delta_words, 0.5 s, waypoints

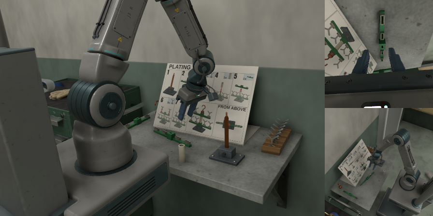R 58 359 974, -29 91 31, -75 -1 -66, 40. Base. Camera 477, -3 32 95, 100 8 0

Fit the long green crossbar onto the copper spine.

R left 57 down 49 away 50 cw 2 open 5 B500500500
